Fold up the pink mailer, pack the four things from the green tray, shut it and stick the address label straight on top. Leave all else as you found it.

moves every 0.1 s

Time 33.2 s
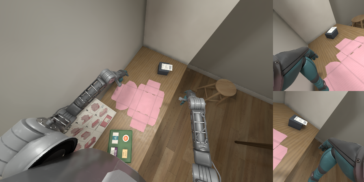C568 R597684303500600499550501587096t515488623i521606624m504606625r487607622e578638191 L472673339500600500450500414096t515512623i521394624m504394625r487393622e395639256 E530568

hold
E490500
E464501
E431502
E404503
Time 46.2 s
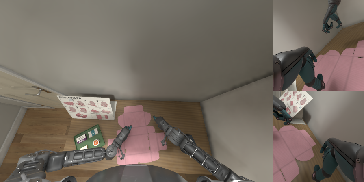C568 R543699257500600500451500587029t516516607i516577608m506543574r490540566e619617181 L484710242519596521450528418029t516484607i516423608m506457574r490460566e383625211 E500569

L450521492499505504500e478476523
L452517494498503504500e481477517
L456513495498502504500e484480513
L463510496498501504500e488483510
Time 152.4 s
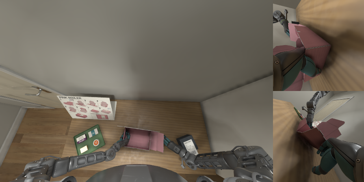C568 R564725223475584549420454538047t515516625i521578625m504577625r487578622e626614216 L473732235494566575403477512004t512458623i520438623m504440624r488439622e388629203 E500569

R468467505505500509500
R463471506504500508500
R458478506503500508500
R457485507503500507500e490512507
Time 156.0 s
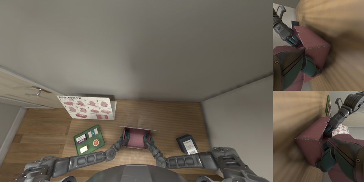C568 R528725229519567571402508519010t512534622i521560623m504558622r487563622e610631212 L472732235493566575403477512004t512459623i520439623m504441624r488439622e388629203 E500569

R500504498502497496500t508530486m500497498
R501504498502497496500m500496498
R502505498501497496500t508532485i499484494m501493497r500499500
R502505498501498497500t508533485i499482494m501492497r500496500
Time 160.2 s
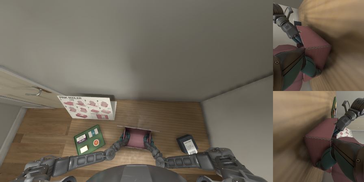C568 R529729229520563575402513515005t511535624i521556624m504554620r487556622e607633211 L473732235496567574403481512005t511460624i521439623m504441624r488439622e388629203 E500569

R503516500t506515495 L498510504506502495500t505485495i500499500
R503515500t506514496i500499500 L497510504506502496500t505485495m500501500
Rt506514496
Rt506513496 Lt506485495
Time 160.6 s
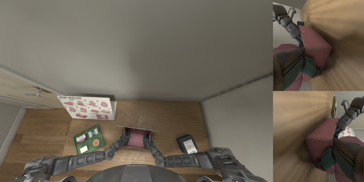C568 R528732228520568571402514515007t510533624i521555624m504556624r487556622e607633211 L473733235499568573402487511007t511462624i521438623m504442624r488439622e388629204 E500569

hold
Rm500501500 Li500499501
Ri500500499 Lt506485495
Rt506513497 Lm500499500
R504509502t503507499i500499500 L496509504t503493498i500499500m500499500
R504508502t499500500i500500501m500499500 L496508504t500499500i500500499m500501500
Rt500498500i500502501m500502500r500502500 Lt500502500i500497500m500498500r500498500
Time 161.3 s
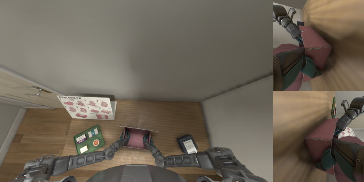C568 R528731228520568570402514515009t510532624i520555624m504557624r487556622e607633211 L473732235499568573402487512009t511464624i521439623m504441624r488439622e388629204 E500569

R504508502t500496499i500504500m500504500r500505500 L496507504t500504500i500495500m500496500r500495500
R504504502t502494500i500508501m500509501r500509500 L496503505t501514499i500488501m500489500r500490500
R504497502t504494500i500509501m500508501r500510500e499501502 L495497505t504528499i500472502m500478501r500479500
R504487502t505495501m500506501 L495487504t505542497i500463502m500473502r500472500
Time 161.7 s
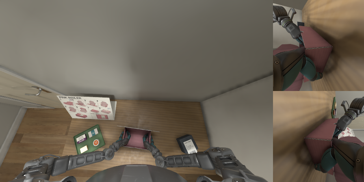C568 R529730228520567572402514515023t511526624i520563624m504564625r487564622e607633212 L473731236500567574402487512035t512478624i521425625m504430624r488428622e387629204 E500569

R503476501t505497501i500504501 L496476504t503527499i500477500m500479501
R502467499497500502500t502501500 L498467501498497498500t501510500i500494499m500487500r500488499
R504463497486502506500 L498465497487492495500t501497501i500506500
R507461496478504509500 L496466495479487492500t500496501m500497500e478477504
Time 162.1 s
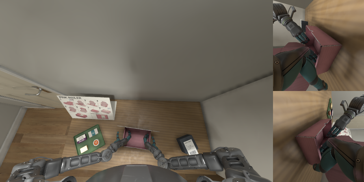C568 R530720228520568570402513515028t515524624i520567625m504567625r487568622e616626213 L472722236498568573401488509083t515503624i521403625m504408625r488407621e381622203 E500569

R511462493476505509500t500502500 L492468496476485491500
R515465490477505508500 L485471496476483492500
R521469486479504506500e530459505 L476474496476482492500
R526473483481503504500 L465479496478480492500
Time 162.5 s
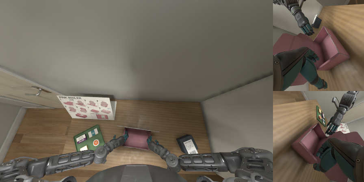C568 R536705223514591540402507518025t515527624i520567625m504567625r487568622e629611214 L466708233494590542401500486079t515500624i521406626m504407625r488406621e371611206 E500569

R529475482483502503500 L456483498480478493500
R531476480484502502500 L453489498483476494500
R533476480484502501500 L456493500487474494500
R526482485487501501500 L461497502491473494500
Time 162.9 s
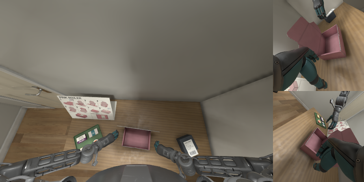C568 R546696215512597521402508520025t515527624i520567625m504567625r487568622e639592212 L450704232493598519409501459079t515500624i521406626m504407625r488406621e363595205 E500569

R514491491 L466501502495471495500
L470504504498470496500
L472506503499469497500
L473506504499468497500
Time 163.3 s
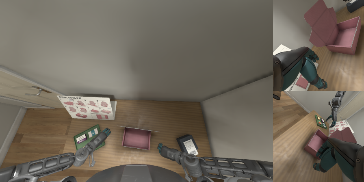C568 R551693212511599512402508519025t515527624i520567625m504567625r487568622e641586211 L437704232494599509432502427079t515500624i521406626m504407625r488406621e361590203 E500569

L474506504499468497500
L474506504499469497500
L473506504499469497500
L473505503499469497500
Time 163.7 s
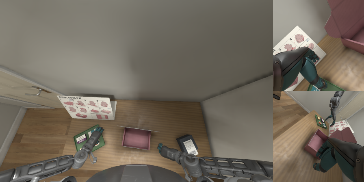C568 R551693212511599512402508519025t515527624i520567625m504567625r487568622e641587211 L426706234495600504470503405079t515500624i521406626m504407625r488406621e361590201 E500569

L473505503499469498500e501503500
L474506503499469498500
L473507504500470498500
L473511504500472498500
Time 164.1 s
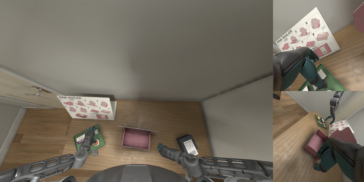C568 R551693212511599512402508519025t515527624i520567625m504567625r487568622e641587211 L414709235498600501518502402079t515500624i521406626m504407625r488406621e361591201 E500569

L473518503499476498500
L473527504499482498500
L473537504500489499500
L478534503500494500500
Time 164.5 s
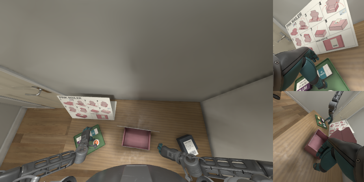C568 R551693212511599512402508519025t515527624i520567625m504567625r487568622e641587211 L403719237500600500543500410079t515500624i521406626m504407625r488406621e364597199 E500569

R500500500 L489519501
L497505501
hold
hold
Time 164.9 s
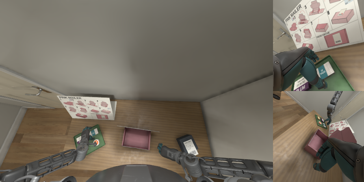C568 R551693212511599512402508519025t515527624i520567625m504567625r487568622e641587211 L400724237500600500545500411079t515500625i521406626m504407625r488406621e365600198 E500569

hold
hold
hold
L501500501
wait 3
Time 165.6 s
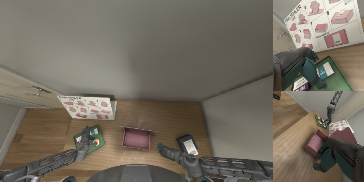C568 R551693212511599512402508519025t515527624i520567625m504567625r487568622e641587211 L401723238500600500545500411079t515500625i521406626m504407625r488406621e365600198 E500569

L499510501t500496500i500503500m500505500r500506500
L498519502
L499522502t500496500m500505500r500506500
L499517501t500496500i500503500m500505500r500506500
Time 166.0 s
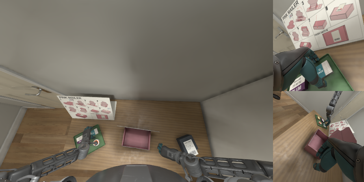C568 R551693212511599512402509519025t515527624i520567625m504567625r487568622e641587211 L400729238500600500545500411072t515497625i521409626m504411625r488412621e367604197 E500569

L499510501t500496500m500505500r500506500
Lt500496500m500505500r500505500
Lt500496500i500503500m500505500r500505500
Lt500496500m500505500r500505500
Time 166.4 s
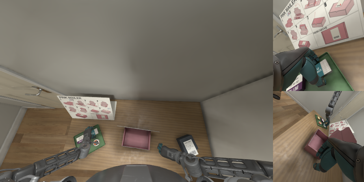C568 R551693212511599512402508519025t515527624i520567625m504567625r487568622e641587211 L400732238500600500545500411063t515492625i520412626m504417626r488418621e369606197 E500569

Lt500496500m500505500r500505500
Lt500496500i501503500m500505500r500505500
Lt500496500m500505500r500504500
Lt500496500i500503500m500505500r500504500
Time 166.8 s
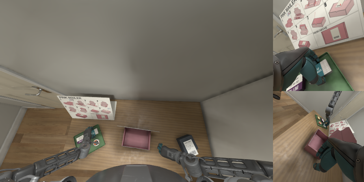C568 R551693212511599512402508519025t515527624i520567625m504567625r487568622e641587211 L400732238500600500545500411053t515488625i521415626m504424626r488424621e369606197 E500569

Lt500501500i500504500m500506500r500504500
Lt500501500m500501500r500499500
Li500504500
Li500505500
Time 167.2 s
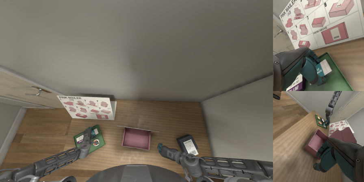C568 R551693212511599512402508519025t515527624i520567625m504567625r487568622e641587211 L400732238500600500545500411052t515489625i521419626m504426626r488426621e369606197 E500569

Li500506500
Li500506500
Li500507500
Li500507500
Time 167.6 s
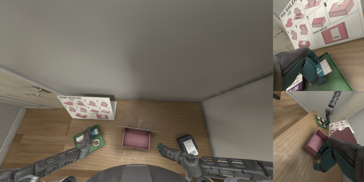C568 R551693212511599512402508519025t515527624i520567625m504567625r487568622e641587211 L400732238500600500545500411048t515489625i521426626m504425626r488424621e369606197 E500569

Lt500494499i500503499m500502499
Lt500485499i500506498m500504499r500501500
Lt501477497i499509497m500506498r500502500
Lt502478497i499512497m500506498
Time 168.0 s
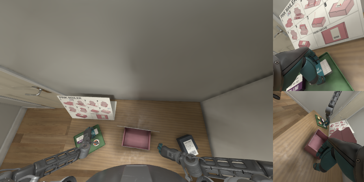C568 R551693212511599512402508519025t515527624i520567625m504567625r487568622e641587211 L400732238500600500545500411045t515487624i521427625m504426625r488425621e369606197 E500569

Lt502478496i499514497m500508498r500502500
Lr500502500
L500499500r500502500
L500493500r500502500
